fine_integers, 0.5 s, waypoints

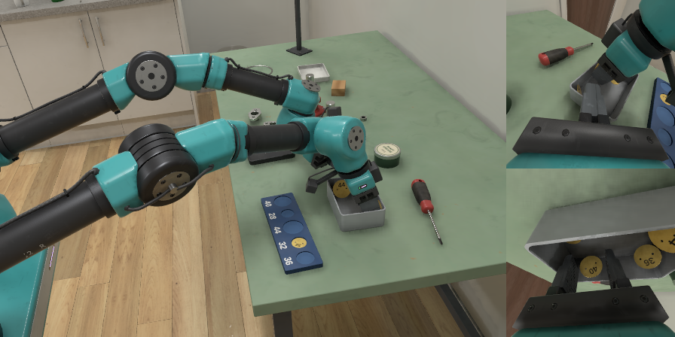R 886 -17 37, 31 -10 -94, 12 99 -7, 45. L 876 88 71, 42 -84 -33, -89 -45 1, 0. Camera 515 -798 726, 13 82 -56, 97 -21 -9
88565,-1699,3722,1487,28124,-1220,4535,87588,8751,7147,18424,-11272,13006,0

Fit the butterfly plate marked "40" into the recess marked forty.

88805,-1771,3192,1480,28137,-1226,4536,87503,8672,6173,18557,-11306,12827,17
